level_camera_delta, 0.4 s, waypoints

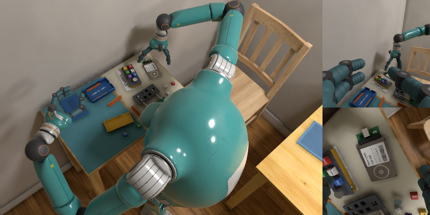R 45 1169 959, -14 98 -12, 97 16 16, 126, tips 0 -75 145, 12 74 146, -12 74 146. L -246 912 579, 34 7 94, 94 2 -34, 35, tips 0 27 145, 12 -25 147, -12 -25 147. Base. Camera 1249, 6 86 51, 100 -7 0

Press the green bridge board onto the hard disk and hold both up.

R499510498500582484500t500500500i500500500m500500500 L500500500500500500501t500500500i500500500m500500500 B500500500
